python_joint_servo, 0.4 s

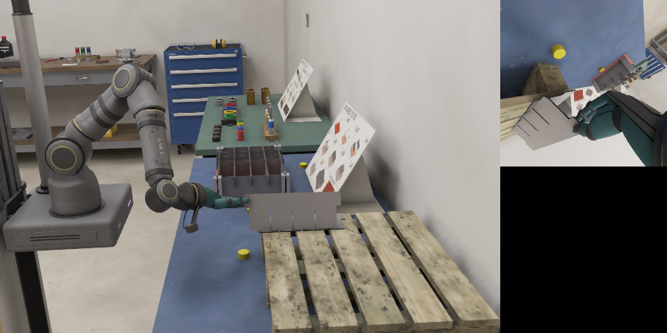R joints 0 43 -45 118 -67 -91 -73, 517 -144 950, 100 -2 0, 2 90 -43, 0, tips 13 34 105, 20 45 105, 8 44 105. Torso joints 532. Base. Camera 492 -1344 1444, 3 95 -32, 100 -5 -3
arm.servo_j([-0.001, 0.743, -0.790, 2.053, -1.166, -1.586, -1.276])
arm.gripper.move(0.000)
arm.move_thumb(0.013, 0.034, 0.105)
arm.move_index(0.020, 0.045, 0.105)
arm.move_middle(0.008, 0.044, 0.105)
torso.move(0.532)
base.move(0.000, 0.000, 0.000)

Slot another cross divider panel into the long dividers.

arm.servo_j([0.248, 0.863, -0.632, 1.895, -1.129, -1.821, -0.984])
arm.move_thumb(0.013, 0.051, 0.097)
arm.move_index(0.018, 0.038, 0.102)
arm.move_middle(0.005, 0.035, 0.100)
